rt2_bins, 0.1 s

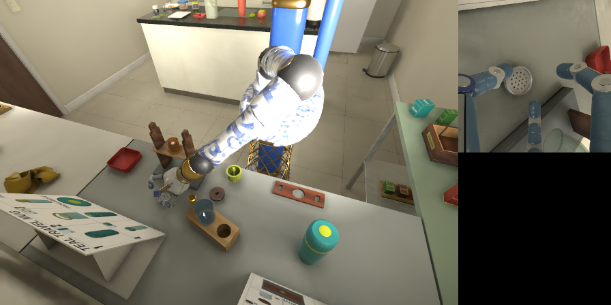R 532 -257 58, 19 -68 -71, -76 -56 33, 61, tips 0 -39 147, 34 19 146, -33 19 147. Base. Camera 799 148 679, -62 -29 -73, -37 93 -5

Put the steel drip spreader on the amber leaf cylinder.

0 128 126 122 128 128 128 145 128 128 128 128 128 128 128 128 128 128 128 128
